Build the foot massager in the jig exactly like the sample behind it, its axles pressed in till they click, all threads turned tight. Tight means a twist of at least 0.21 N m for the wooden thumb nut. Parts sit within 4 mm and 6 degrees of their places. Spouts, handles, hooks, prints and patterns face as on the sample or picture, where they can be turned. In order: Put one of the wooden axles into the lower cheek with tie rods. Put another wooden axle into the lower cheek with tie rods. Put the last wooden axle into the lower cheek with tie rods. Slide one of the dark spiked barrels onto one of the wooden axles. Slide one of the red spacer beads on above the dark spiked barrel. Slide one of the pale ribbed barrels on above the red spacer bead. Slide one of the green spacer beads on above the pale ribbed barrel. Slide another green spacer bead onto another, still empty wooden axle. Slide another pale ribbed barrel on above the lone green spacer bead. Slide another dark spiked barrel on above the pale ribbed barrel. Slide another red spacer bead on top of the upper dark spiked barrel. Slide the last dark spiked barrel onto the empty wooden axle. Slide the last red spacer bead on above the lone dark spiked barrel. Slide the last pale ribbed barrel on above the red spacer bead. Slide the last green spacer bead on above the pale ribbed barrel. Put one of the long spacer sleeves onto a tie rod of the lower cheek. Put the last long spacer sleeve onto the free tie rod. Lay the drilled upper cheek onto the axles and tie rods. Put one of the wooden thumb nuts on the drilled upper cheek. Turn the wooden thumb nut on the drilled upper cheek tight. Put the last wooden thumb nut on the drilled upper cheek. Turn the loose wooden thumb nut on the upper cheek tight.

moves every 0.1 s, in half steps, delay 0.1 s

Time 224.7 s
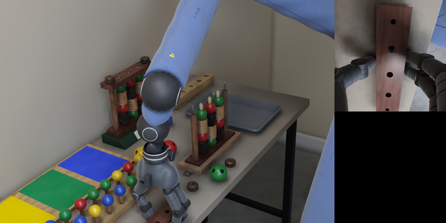C527 R475707502500600500585500448050t500463677i515536678m485536678e524563581

Rt500501500i500499500m500499500
Rt500509497i500493498m500493498
Rt500519494i500486496m500486496
Rt500525491i500480494m500481494
R502490499t500524492m500481495
R502474499m500481495
R502454499
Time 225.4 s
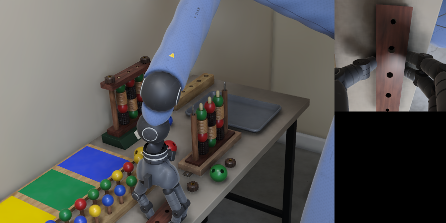C527 R475707502500600500585500448045t500467676i515533678m485534678e524562581

R505434503
R512420515e539448517
R523414533500502500500e556442531
R534416551e568446546
